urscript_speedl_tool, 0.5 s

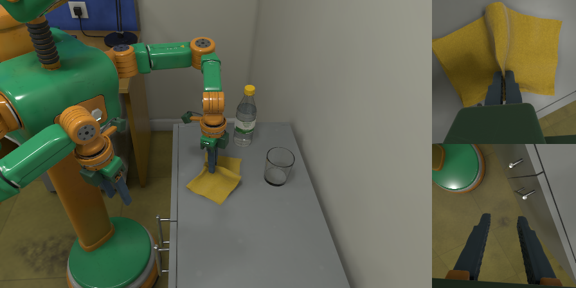R -192 595 440, 11 99 8, 89 -6 -45, 36. L 24 700 630, 3 100 -5, -40 -3 -91, 3. Camera 738, 3 69 72, 100 -5 0

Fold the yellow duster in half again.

speedl(in_tool([-0.001, 0.000, 0.000, 0.00, 0.00, 0.00]), a=5) # right
rq_move(140) # right
speedl(in_tool([0.000, 0.002, -0.011, -0.02, 0.00, -0.02]), a=5) # left
rq_move(254) # left
